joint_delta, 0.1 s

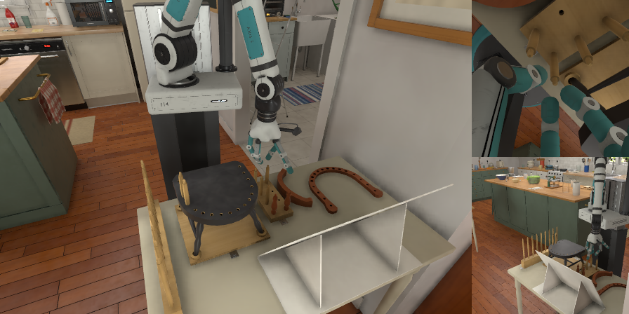R joints -48 23 136 -1 21 126, 298 267 152, 0 -1 -100, 23 -97 1, 20, tips 0 -18 146, 112 -37 129, 11 14 147, -11 15 147, -113 -37 129. Torso joints 712. Base. Camera 996 66 662, -81 12 -58, 15 99 0

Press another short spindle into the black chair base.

R470530484512483519500t500500500i500500500m499500499r500500500l500500500 B500500500
